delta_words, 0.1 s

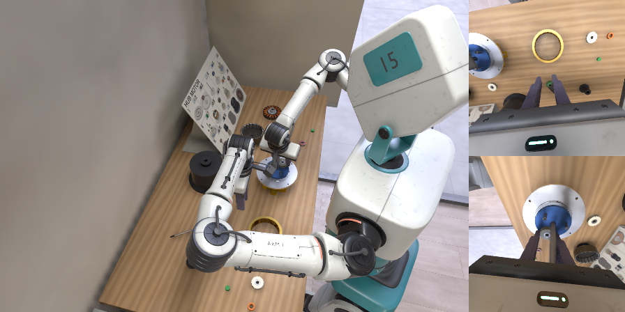R 147 953 805, 18 91 37, -90 0 44, 36. L -8 891 584, 0 100 0, -25 0 -97, 28. Base. Camera 1052, -3 75 66, 100 4 0

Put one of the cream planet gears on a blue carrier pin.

R down 1 tipaway 0 open 12 L right 0 B500500500
